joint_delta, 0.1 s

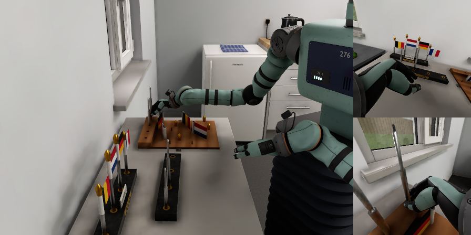R joints -1 32 29 80 14 -42 108, 415 -680 52, 78 -6 -63, -8 -100 0, 6, tips 13 28 104, 20 45 105, 5 47 105. L joints 23 29 -57 129 16 -66 122, 349 -54 145, 6 -82 -57, -100 -7 0, 13, tips 13 -26 105, 18 -52 105, 4 -52 105. Torso joints 272. Base. Camera 841 601 589, -37 -85 -38, -92 40 -1

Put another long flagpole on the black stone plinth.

R499501501504503497500494t501512496i499496498m500494497 L500500500500500500500501t500499500i500500500m500500500 B500500500
